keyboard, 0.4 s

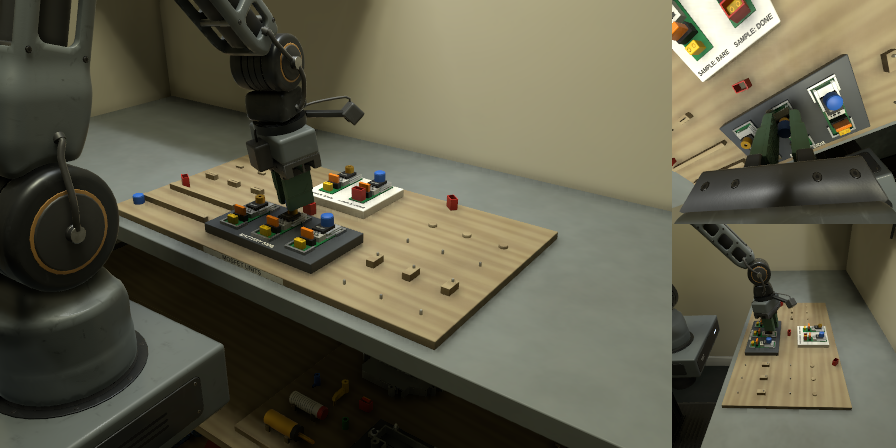R -63 356 842, 13 99 8, 50 1 -86, 17. Base. Camera 426, -1 43 90, 100 2 0

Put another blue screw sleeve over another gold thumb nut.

> d2 f6 w1 k4 j6 x6
